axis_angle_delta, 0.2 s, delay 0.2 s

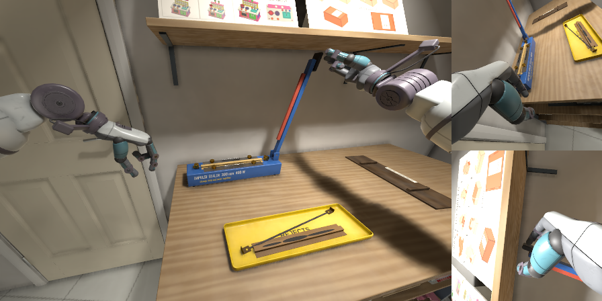R 979 -192 511, 30 84 45, 95 -26 -16, 32, tips 21 21 153, 22 94 155, 9 55 93. L 609 388 172, 2 -2 -100, -78 63 -3, 16, tips 21 -32 153, 23 -84 155, 8 -54 93. Base. Head 14 26. Camera 266 22 443, 87 22 -44, 24 -97 0

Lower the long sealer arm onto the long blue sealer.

right position: 3.4 2.2 0.1; rotation: -0.98 -0.12 -0.14 0.1; gripper: 3.2; thumb: 0.0 -0.1 0.0; index: 0.0 0.0 0.0; middle: 0.0 0.0 0.0
left position: 0.0 0.0 0.0; gripper: 1.7; thumb: 0.0 0.0 0.0; index: 0.0 0.1 0.0; middle: 0.0 0.0 0.0
base: 0.0 0.0 0.0
